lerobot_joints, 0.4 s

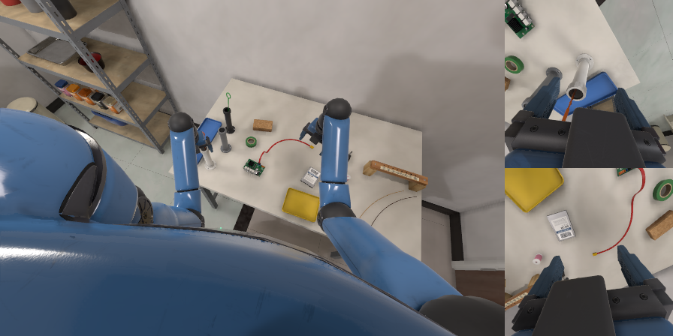R joints -14 28 88 3 -108 -141, 596 -74 240, 12 8 -99, 39 91 12, 93. L joints 25 4 112 1 -110 -166, 439 377 188, 12 4 -99, -61 79 -4, 94. Torso joints 795. Camera 91 20 901, 43 14 -89, 31 -95 0
{"right_j1.pos": -14.2, "right_j2.pos": 27.9, "right_j3.pos": 88.1, "right_j4.pos": 2.8, "right_j5.pos": -108.2, "right_j6.pos": -141.3, "right_grip.pos": 99, "left_j1.pos": 24.6, "left_j2.pos": 4.4, "left_j3.pos": 112.5, "left_j4.pos": 0.9, "left_j5.pos": -109.5, "left_j6.pos": -166.2, "left_grip.pos": 100, "t1.pos": 794.6}

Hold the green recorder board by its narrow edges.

{"right_j1.pos": -14.4, "right_j2.pos": 24.7, "right_j3.pos": 88.3, "right_j4.pos": 10.0, "right_j5.pos": -101.9, "right_j6.pos": -125.7, "right_grip.pos": 32, "left_j1.pos": 18.8, "left_j2.pos": 1.6, "left_j3.pos": 115.8, "left_j4.pos": 4.3, "left_j5.pos": -109.6, "left_j6.pos": -151.0, "left_grip.pos": 100, "t1.pos": 794.6}
